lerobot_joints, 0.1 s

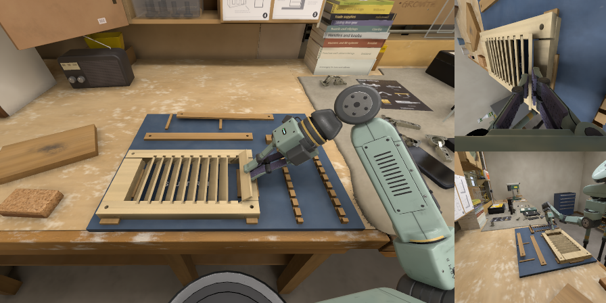R joints 86 74 -57 120 129 -98 -135, 550 -61 74, 0 71 -71, 0 -71 -71, 5. Torso joints 600. Base. Head 0 44. Camera 238 0 433, 72 0 -69, 0 -100 0
{"j1.pos": 85.8, "j2.pos": 73.6, "j3.pos": -57.1, "j4.pos": 120.2, "j5.pos": 129.4, "j6.pos": -97.8, "j7.pos": -134.9, "grip.pos": 4, "t1.pos": 599.6, "forward.pos": 0.0, "left.pos": 0.0, "turn_left.pos": 0.0, "pan.pos": 0.1, "tilt.pos": 44.0}

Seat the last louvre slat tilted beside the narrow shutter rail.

{"j1.pos": 85.8, "j2.pos": 73.1, "j3.pos": -57.5, "j4.pos": 120.8, "j5.pos": 128.8, "j6.pos": -97.4, "j7.pos": -134.6, "grip.pos": 0, "t1.pos": 599.6, "forward.pos": 0.0, "left.pos": 0.0, "turn_left.pos": 0.0, "pan.pos": 0.1, "tilt.pos": 43.9}
